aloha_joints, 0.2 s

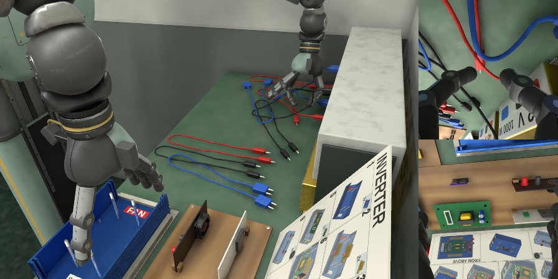R joints 123 50 -124 117 -74 15 62, 474 -281 215, 0 0 -100, 0 100 0, 126, tips 0 -75 145, 23 74 147, 0 74 147, -23 74 147. L joints 85 48 -108 54 -65 30 -67, 608 410 57, 2 -35 -94, 97 22 -6, 23, tips 0 21 145, 23 -103 129, 0 -20 146, -23 -101 130. Torso joints 779. Base. Camera 759 -522 567, -38 73 -57, 91 42 -7
[1.482, 0.836, -1.883, 0.947, -1.141, 0.519, -1.163, 0.18, 0.000, 0.021, 0.145, 0.023, -0.103, 0.129, 0.000, -0.020, 0.146, -0.023, -0.101, 0.130, 2.150, 0.878, -2.169, 2.035, -1.291, 0.259, 1.085, 1.00, 0.000, -0.075, 0.145, 0.023, 0.074, 0.147, 0.000, 0.074, 0.147, -0.023, 0.074, 0.147, 0.779, 0.000, 0.000, 0.000]

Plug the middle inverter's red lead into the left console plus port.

[1.467, 0.797, -1.908, 0.861, -1.132, 0.559, -1.200, 0.19, 0.000, 0.021, 0.145, 0.023, -0.103, 0.129, 0.000, -0.020, 0.147, -0.023, -0.102, 0.129, 2.151, 0.879, -2.169, 2.036, -1.291, 0.259, 1.085, 1.00, 0.000, -0.075, 0.145, 0.023, 0.074, 0.147, 0.000, 0.074, 0.147, -0.023, 0.074, 0.147, 0.779, 0.000, 0.000, 0.000]
